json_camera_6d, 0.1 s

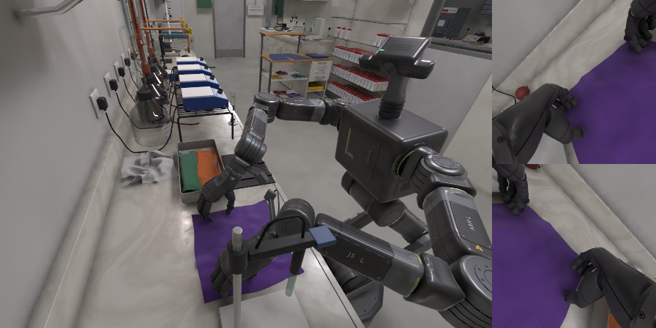R -81 151 707, -4 82 57, -89 23 -40, 44, tips 15 17 124, 21 76 125, 4 76 125, -13 77 122, -27 78 109. L -21 264 548, -5 82 57, 98 -7 18, 44, tips 15 -17 124, 21 -76 125, 4 -77 125, -13 -77 122, -28 -79 109. Base. Camera 547, 2 -82 -57
{"right": {"position": [-0.081, 0.151, 0.707], "rotation": [0.463, 0.518, -0.720, -0.885, 0.233, -0.402], "gripper": 0.044, "thumb": [0.015, 0.017, 0.124], "index": [0.021, 0.076, 0.125], "middle": [0.004, 0.076, 0.125], "ring": [-0.013, 0.077, 0.122], "little": [-0.027, 0.078, 0.109]}, "left": {"position": [-0.021, 0.264, 0.548], "rotation": [-0.182, -0.570, 0.801, 0.982, -0.067, 0.176], "gripper": 0.044, "thumb": [0.015, -0.017, 0.124], "index": [0.021, -0.076, 0.125], "middle": [0.004, -0.077, 0.125], "ring": [-0.013, -0.077, 0.122], "little": [-0.028, -0.079, 0.109]}, "base": [0.000, 0.000, 0.000]}

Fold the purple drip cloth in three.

{"right": {"position": [-0.081, 0.153, 0.709], "rotation": [0.463, 0.518, -0.719, -0.885, 0.232, -0.402], "gripper": 0.044, "thumb": [0.015, 0.018, 0.124], "index": [0.021, 0.075, 0.125], "middle": [0.004, 0.076, 0.125], "ring": [-0.013, 0.077, 0.122], "little": [-0.027, 0.078, 0.109]}, "left": {"position": [-0.021, 0.266, 0.548], "rotation": [-0.183, -0.570, 0.801, 0.982, -0.067, 0.177], "gripper": 0.044, "thumb": [0.015, -0.017, 0.124], "index": [0.021, -0.076, 0.125], "middle": [0.004, -0.077, 0.125], "ring": [-0.013, -0.077, 0.122], "little": [-0.028, -0.079, 0.109]}, "base": [0.000, 0.000, 0.000]}
